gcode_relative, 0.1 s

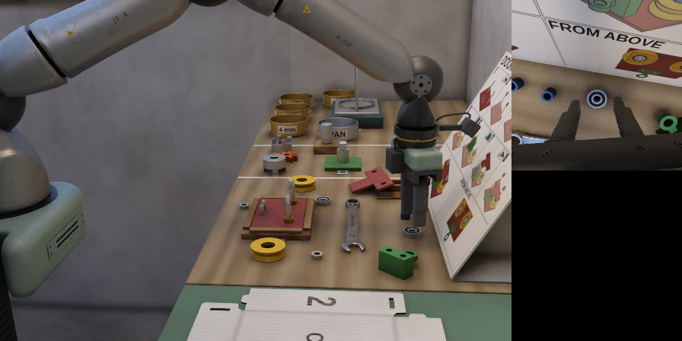R 191 -638 40, 0 0 -100, -97 -26 0, 44. Camera -811 -531 459, 94 14 -32, 14 -99 -4

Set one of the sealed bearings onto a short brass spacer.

G91 G1 X-0.1 Y-0.2 Z-6.8
